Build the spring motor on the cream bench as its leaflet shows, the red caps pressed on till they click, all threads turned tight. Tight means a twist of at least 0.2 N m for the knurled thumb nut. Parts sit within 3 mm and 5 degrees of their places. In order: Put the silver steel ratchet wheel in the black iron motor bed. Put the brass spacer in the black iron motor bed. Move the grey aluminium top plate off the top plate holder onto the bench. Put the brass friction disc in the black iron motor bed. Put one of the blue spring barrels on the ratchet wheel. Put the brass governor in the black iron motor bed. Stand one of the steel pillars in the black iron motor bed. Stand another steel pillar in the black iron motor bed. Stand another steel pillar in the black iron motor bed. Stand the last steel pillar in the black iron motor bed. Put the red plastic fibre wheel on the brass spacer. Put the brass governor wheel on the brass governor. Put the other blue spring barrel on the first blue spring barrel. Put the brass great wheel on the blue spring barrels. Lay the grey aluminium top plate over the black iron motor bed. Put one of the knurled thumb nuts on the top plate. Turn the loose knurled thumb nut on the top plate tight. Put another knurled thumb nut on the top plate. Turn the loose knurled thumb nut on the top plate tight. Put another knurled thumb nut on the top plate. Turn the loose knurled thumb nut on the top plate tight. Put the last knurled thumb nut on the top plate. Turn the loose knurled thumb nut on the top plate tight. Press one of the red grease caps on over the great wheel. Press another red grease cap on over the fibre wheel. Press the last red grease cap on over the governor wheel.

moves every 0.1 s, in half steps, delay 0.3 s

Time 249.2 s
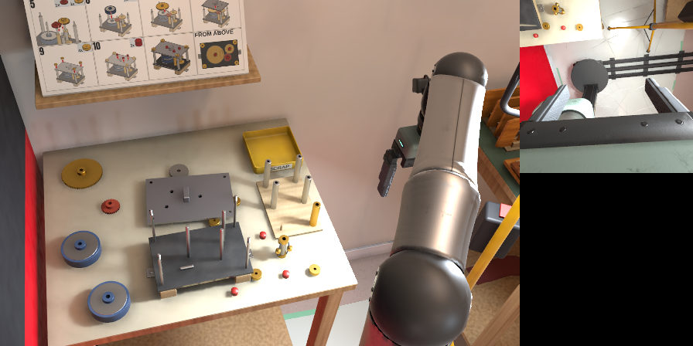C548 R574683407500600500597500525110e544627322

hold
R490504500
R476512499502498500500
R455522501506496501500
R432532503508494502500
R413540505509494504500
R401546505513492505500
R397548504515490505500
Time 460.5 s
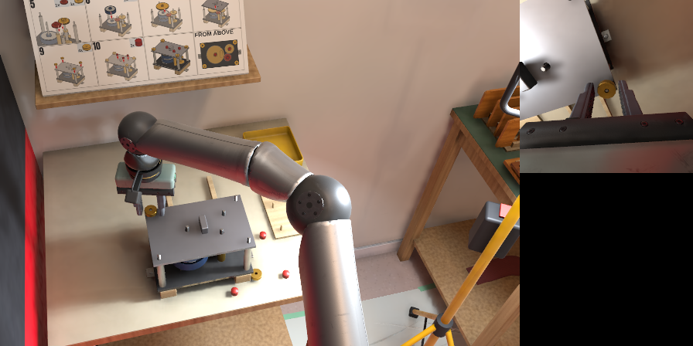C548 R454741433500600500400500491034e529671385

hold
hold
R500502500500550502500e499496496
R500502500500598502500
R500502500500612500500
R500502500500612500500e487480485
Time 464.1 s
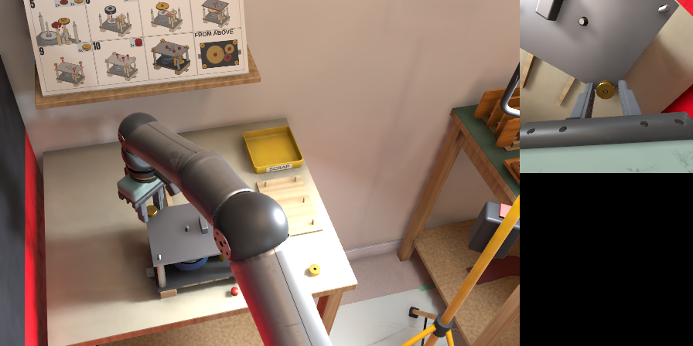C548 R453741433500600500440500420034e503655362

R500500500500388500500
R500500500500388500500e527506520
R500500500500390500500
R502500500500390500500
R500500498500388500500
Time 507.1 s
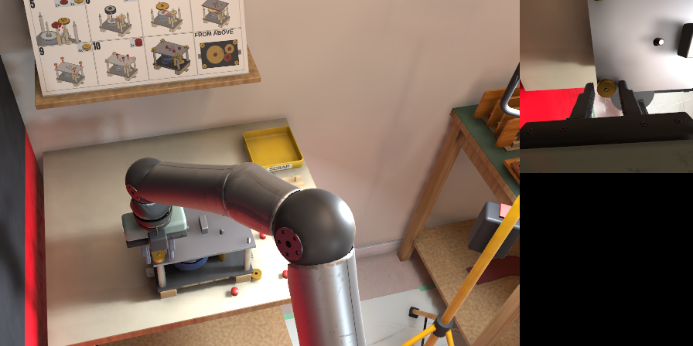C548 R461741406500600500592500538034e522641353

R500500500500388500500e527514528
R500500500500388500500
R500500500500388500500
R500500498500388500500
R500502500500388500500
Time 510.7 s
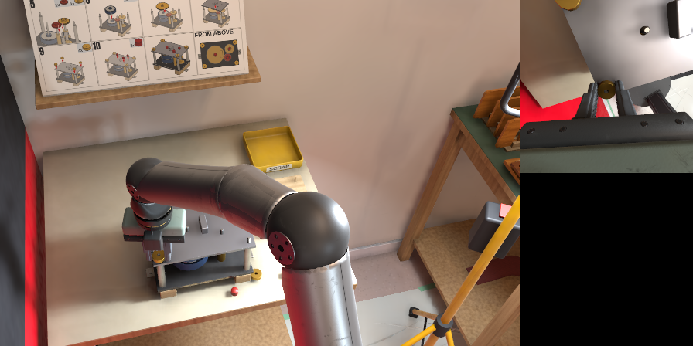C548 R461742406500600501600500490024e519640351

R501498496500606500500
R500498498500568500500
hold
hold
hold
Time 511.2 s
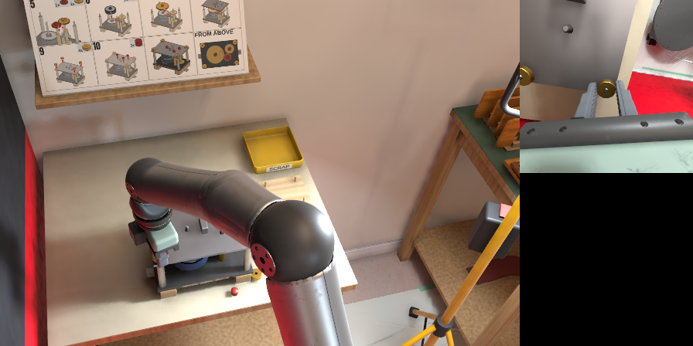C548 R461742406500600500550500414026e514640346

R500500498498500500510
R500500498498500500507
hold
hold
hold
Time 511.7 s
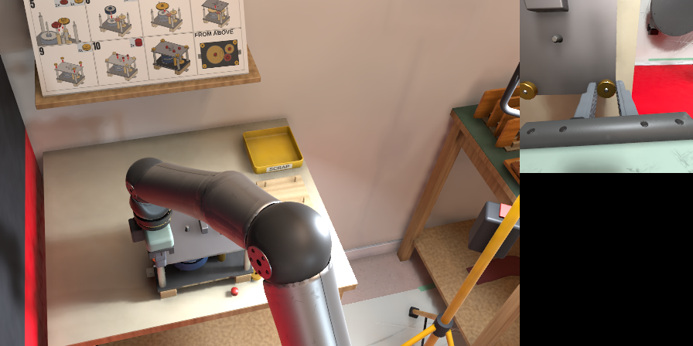C548 R461742406500600500532500405036e513640346

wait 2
R502484500
R503468505500498500505
R512470523500486502500
R522482545497472504500
R533490570498454502500
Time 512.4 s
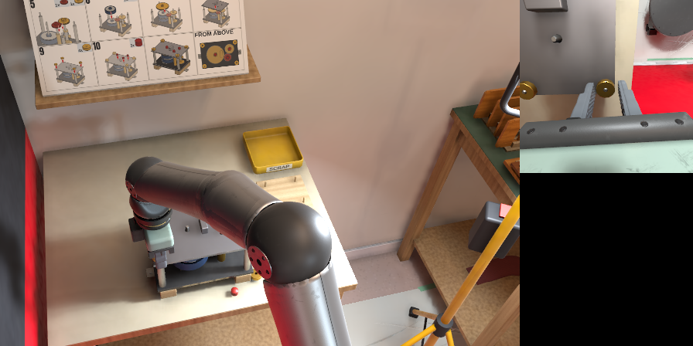C548 R461740406500600499532499405033e514639346

R541492583500438502500
R544496586500430500500e525528558
R545498584503428496500e524532556
R541500581504428499500
R538504579502426500500
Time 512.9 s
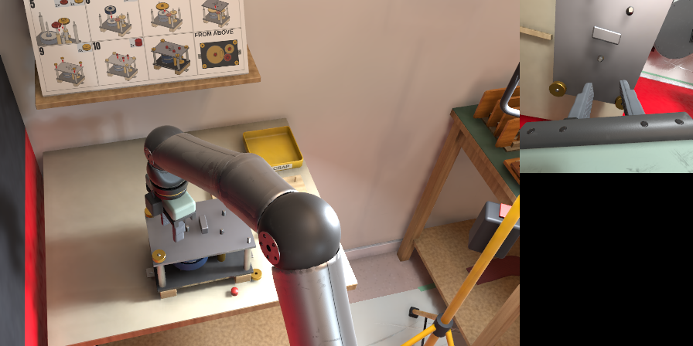C548 R467735418499600498557499418038e517642353

R540514577500428500500
R537530572498428500500
R531550559490430500500
R528570544480434498500
R520582524471444494500
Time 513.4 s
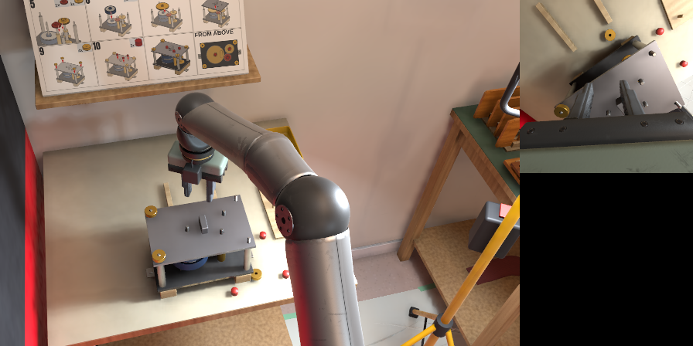C548 R479736443500600499598500481038e523652369

R511586508467454490500
R504582501477474491500
R503570496489492496500
R503548496
R500532500
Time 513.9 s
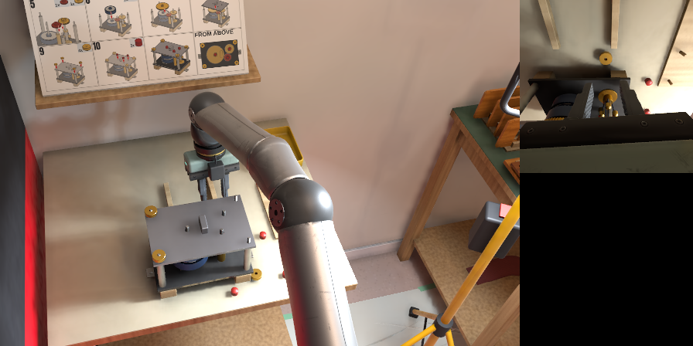C548 R486755453509597479593500538038e521677387

R500514500
R500504500
hold
hold
R500512500
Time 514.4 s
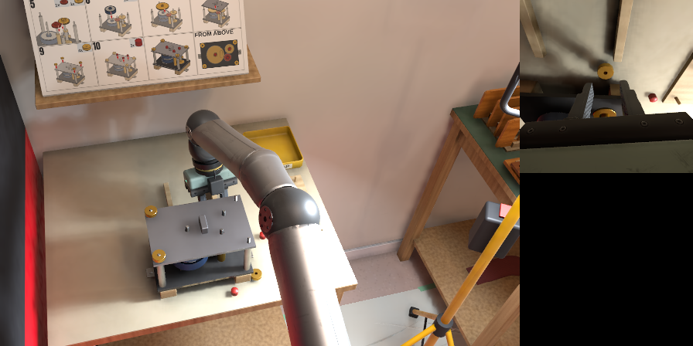C548 R486767453512596475591500541038e520685391

R500524502
R499532504
R499532504
R500526500
R500518500
hold
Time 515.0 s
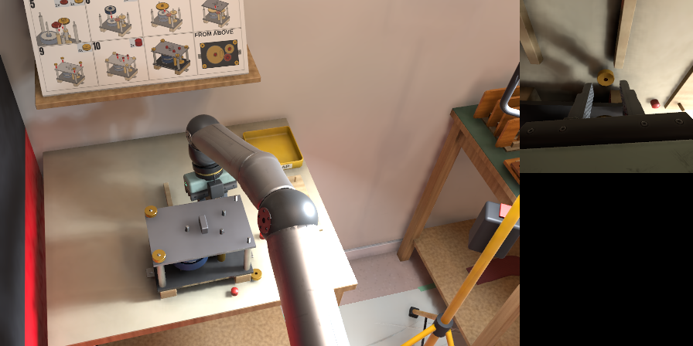C548 R486772453512596475591500541038e519688392

hold
R500500500500500500462
hold
hold
hold
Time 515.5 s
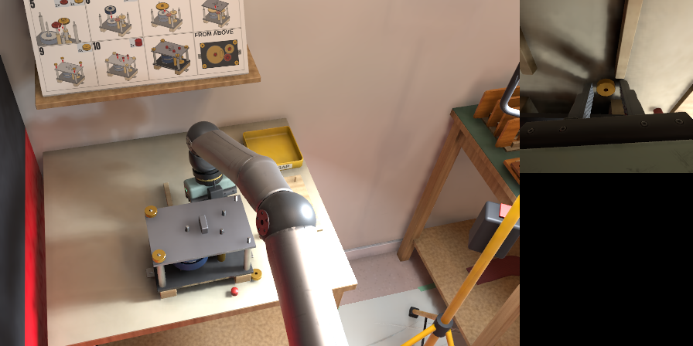C548 R486776453512596475591500541038e519690392

hold
hold
R500482500
R500460500e509484496
R500430500
R500406500
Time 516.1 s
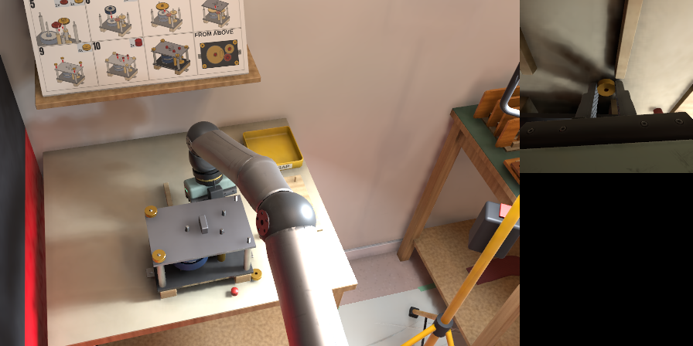C548 R486776453512596474591500541024e519690392

R498394500500492500500
R500400500498482500500
R502424500498462500500
R504450501500440500500
R506464501500432500500
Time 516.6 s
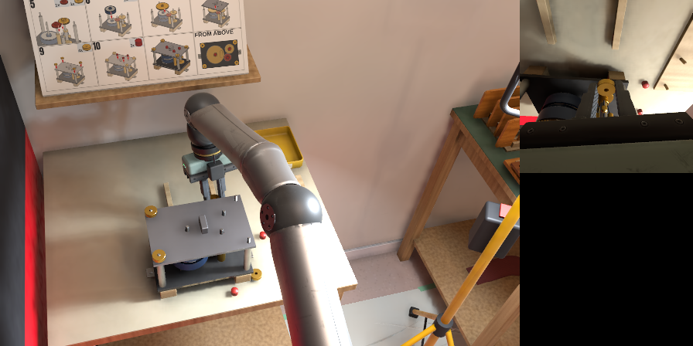C548 R486755453512596475590500543024e520682389

R506468503500430500500
R506470503500432498500
R504470501500432498500
R504472501500430500500e522462482
R506472499500430500500
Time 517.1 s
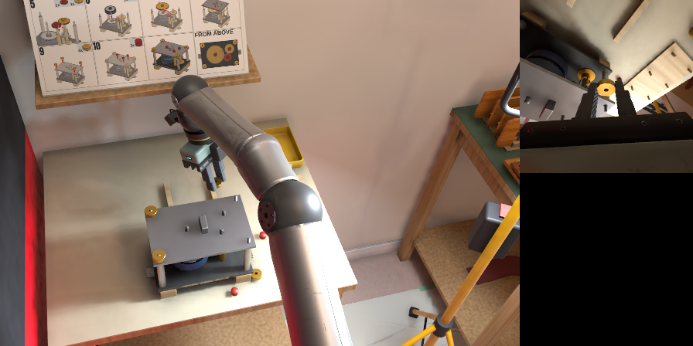C548 R487740454523596484555500583024e519674385

R508474500500432500500
R507476497500432502500
R511478494500430502500
R514480491500430500500
R514488489500432500500
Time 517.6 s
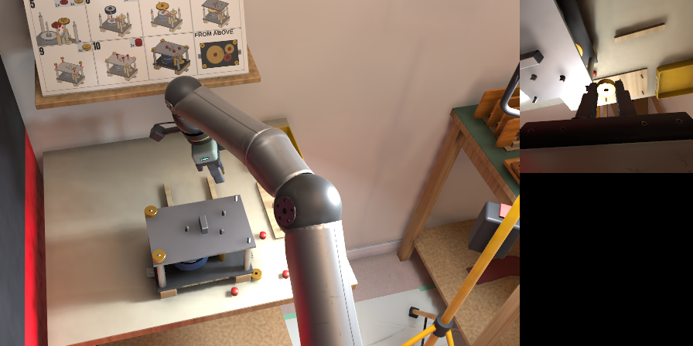C548 R489732454528596504485500599024e524664379

R517498487500432500500
R520504483498432500500e552472472
R518506483498432500500e556478474
R518510483500436502500
R518510483500442502500
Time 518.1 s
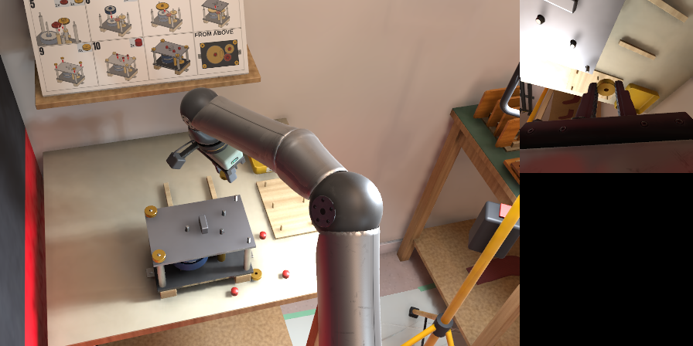C548 R493729451520596519431500572024e535652371

R515514485500452500500
R510518490500464500500
R505520495500480500500
R502520498498492500500
R500514498
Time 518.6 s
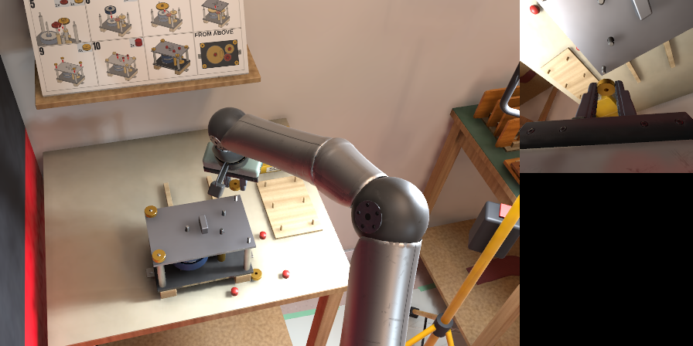C548 R498732447506596527402500519024e548647364

hold
hold
hold
R498500502
R498504502
R500508502502500500500
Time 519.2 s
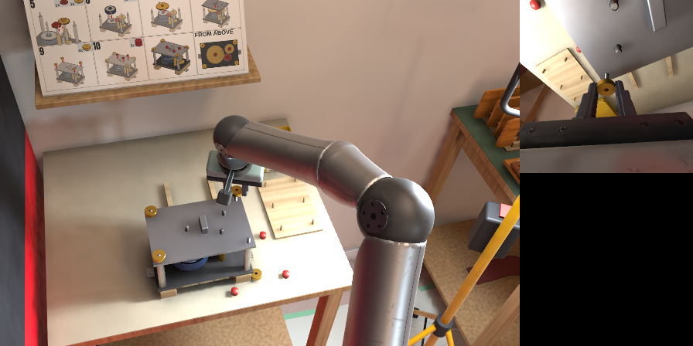C548 R498736446504596527401501513024e550648365

R500508500
R500506500
R500508500
R500510500
R500508500
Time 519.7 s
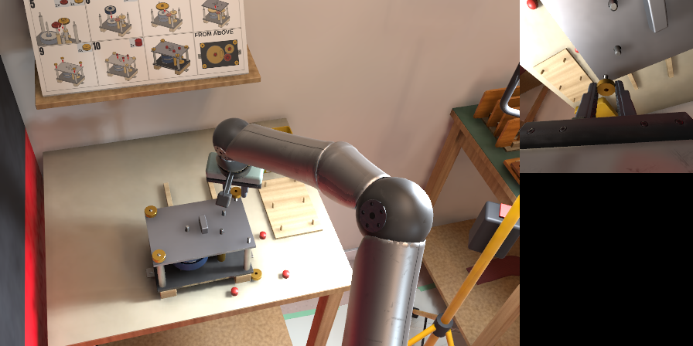C548 R498737446504596527401500513024e550648365

R500508500
R500508500
R500508500
R500506500
hold
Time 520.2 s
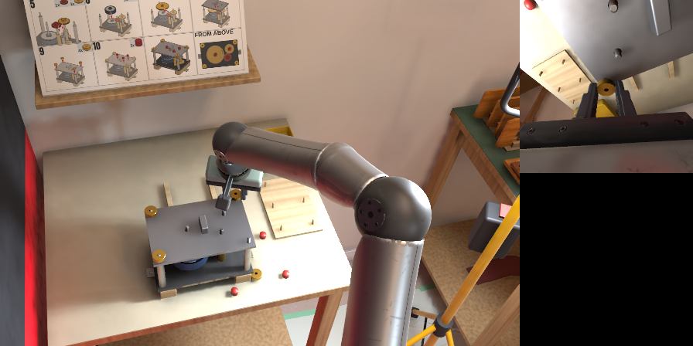C548 R498740446504596528401500513024e550649366

hold
R500502500500500500511
hold
hold
hold
hold
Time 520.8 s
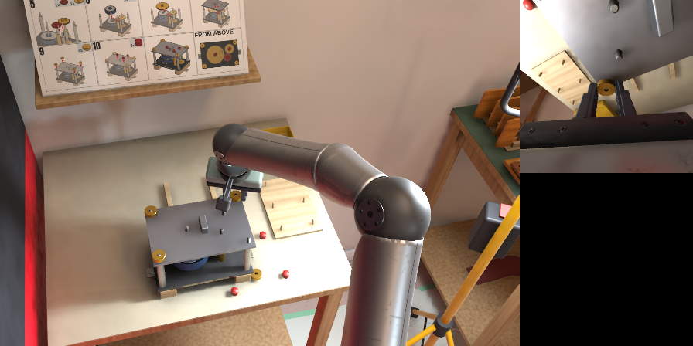C548 R498740446504596528401500513024e550649366

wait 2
R500500500491500502500
R500500498483500503500
R500500498481500502500
R498500498479500502500
R500500498479500502500
R500500498479500504500
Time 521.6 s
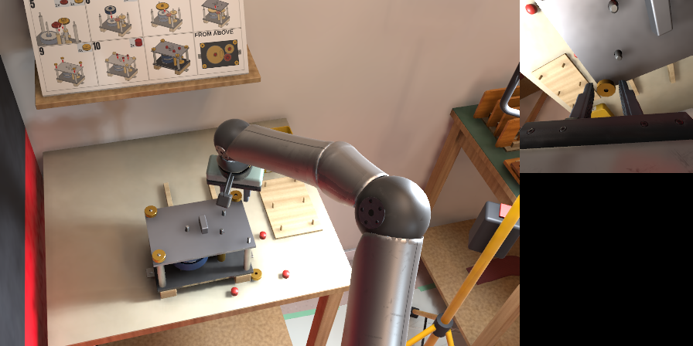C548 R498741446503598521401500513035e551651369

R500498498483500503500
R500500498487500502500
R498500498
hold
hold
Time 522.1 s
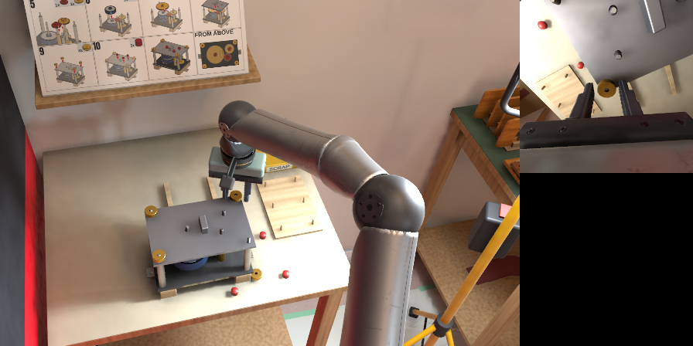C548 R498740446500600503401500513035e551658375

R500500500500500500465
hold
hold
hold
hold
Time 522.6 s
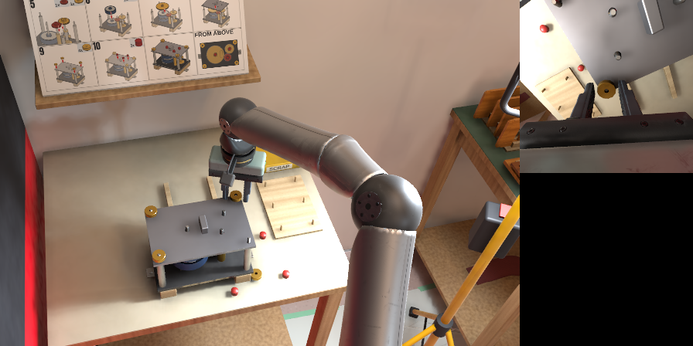C548 R498740445500600500401500513024e551659376

hold
R500500500500546500500
R500500500500594500500
R500500500500610500500e475486491
R502500500500610500500
R502500500500610500500
R502500500498610498500
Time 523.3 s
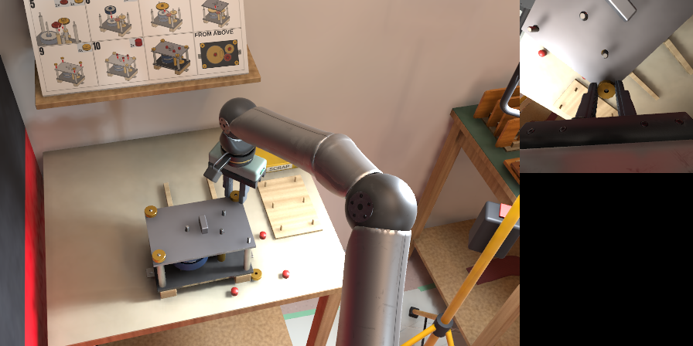C548 R498740445500600500417500556024e549657375

R502500500498610498500
R502500500500610498500
R502500498500610500500
R502500498500610500500e479492492
R502500498498610498500
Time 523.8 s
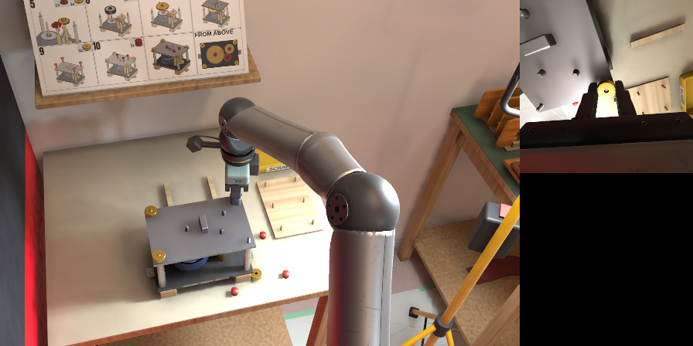C548 R498741445500600500509500600024e541653371

R502500498498610500500
R502500498500610500500
R500500498498610500500
R500500498498610500500
R500500498500610500500
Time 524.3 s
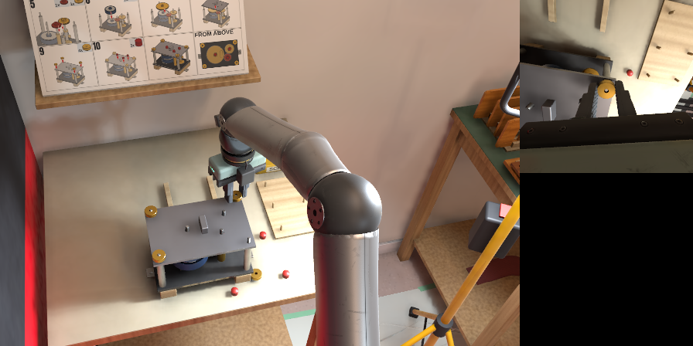C548 R498741446500600500591500541024e534651369

R500500498500608500500
R500500498498610500500e479498494
R500500498498610500500
R498500498500610500500
R498500498500610498500
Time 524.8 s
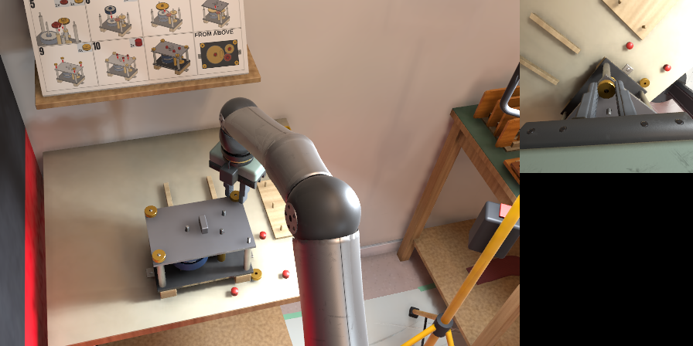C548 R498741446500600500580500440024e526649366

R498500498500610500500
R498502500500610500500
R498502500498610500500e478504496
R498502500500610500500
R498502500500602500510
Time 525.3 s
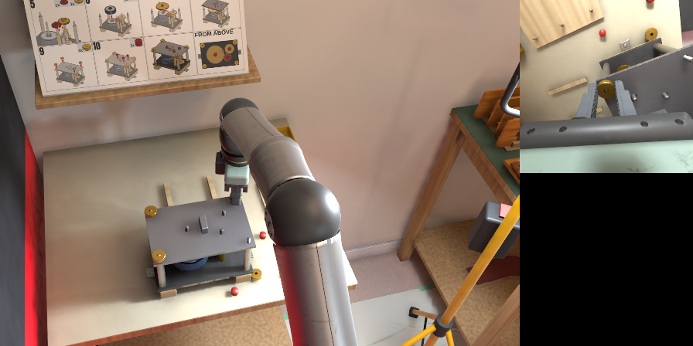C548 R498741445500600500497500400024e519649364

R498500500500562500500
R502500502500520500500
hold
R500500500500492500500
R500500500500452500500
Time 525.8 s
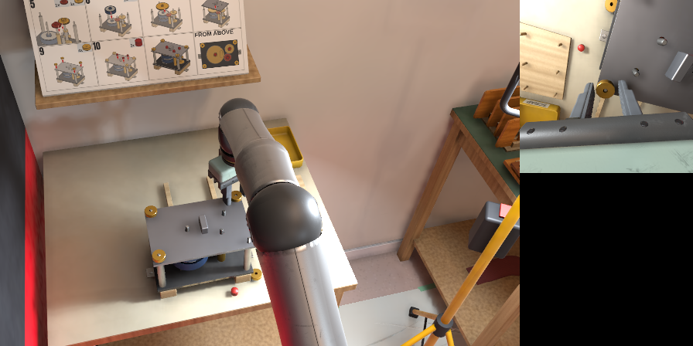C548 R498741445500600500419500442034e513650362

R500500500500410500500
R500500500500390500500
R500500500500388500500
R500500500500388500500
R500500500500388500500e533498509
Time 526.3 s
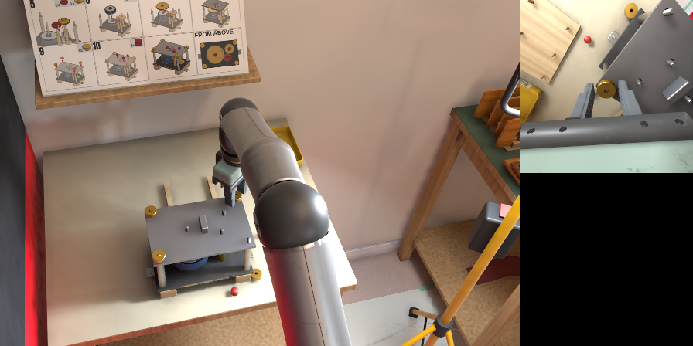C548 R498741445500600500454500411034e516650363

R500500498500388500500
R502500500500388500500
R500500500498388500500
R500500500498388500500
R500500500500388502500
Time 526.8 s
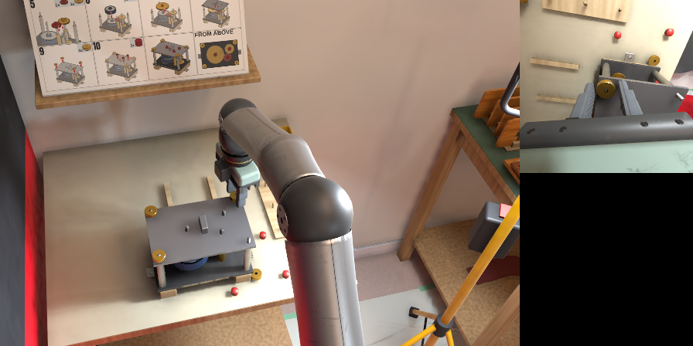C548 R498741445500600500548500412034e523649365

R500500500500388502500
R500500500500388500500
R500500500500388500500e531508510
R500500500500388500500
R502500500500388500500
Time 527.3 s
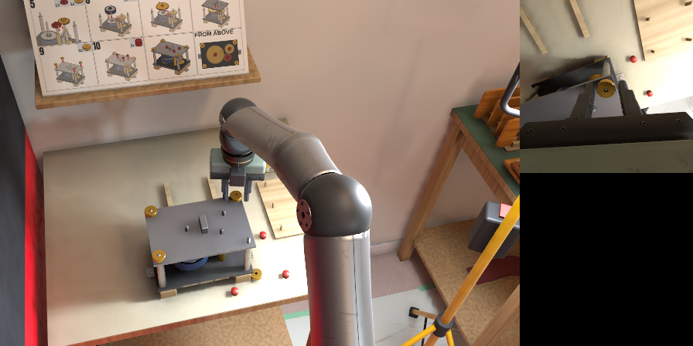C548 R498741445500600500599500512034e530650367

R498500500500388500500
R500500500500388500500
R500500500500390500500
R500502500500388500500e532514514
R500502500500388500500
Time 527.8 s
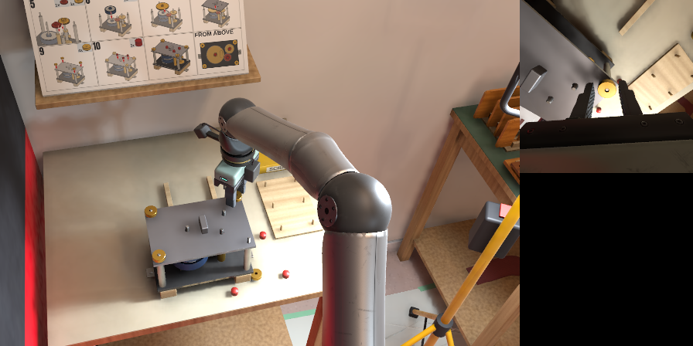C548 R498741445500600500535500594034e538652370

R502500500500388500500
R500500500500388500500
R500500500500388500500
R500500500500388500500
R500500500500396502466e529522516
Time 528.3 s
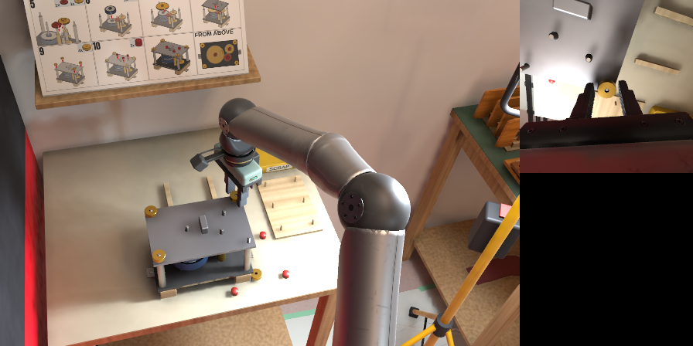C548 R498741445500600500434500575034e546655373

R500500500500438502500
R500500500500480500500
R500500500
hold
hold
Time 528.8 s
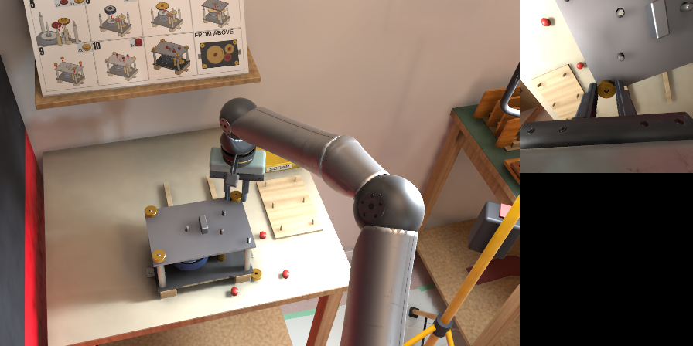C548 R498741445500600500400500504024e552660377

R500500500500548500500
R500502500500596500500
R500502500500612498500
R500502500500612500500
R500502500500612500500e478486489
R500502500498612500500
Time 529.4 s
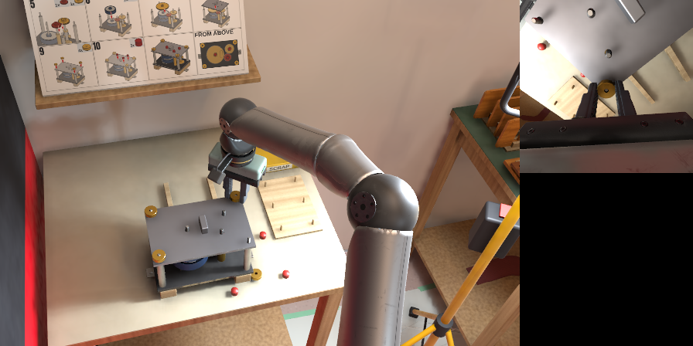C548 R498741445500600500412500548024e550658375

R500502500500612500500
R500502500500612498500
R500502500498612500500
R500502498500612500500
R500502498500612498500
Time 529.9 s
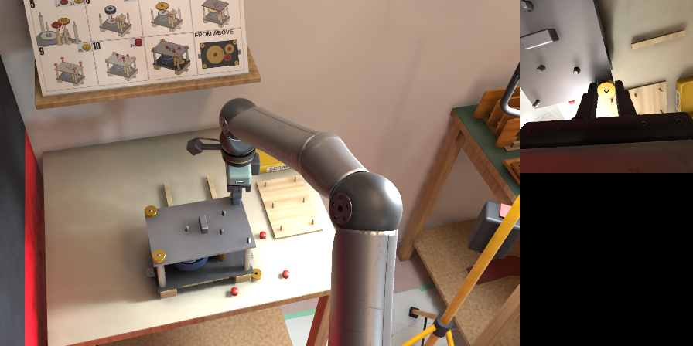C548 R498741445500600500490500600024e542653372

R500502498498612500500e477496493
R500502498498610500500
R500502498498612500500
R500502498500612500500
R500502498500612500500
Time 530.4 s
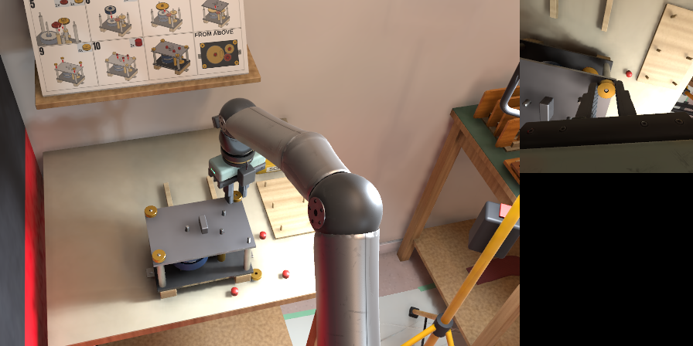C548 R498741445500600500589500546024e534651369

R500502498498612500500
R500502498498612500500
R500502498500612500500e481498494
R500502498500610500500
R500502498500612500500
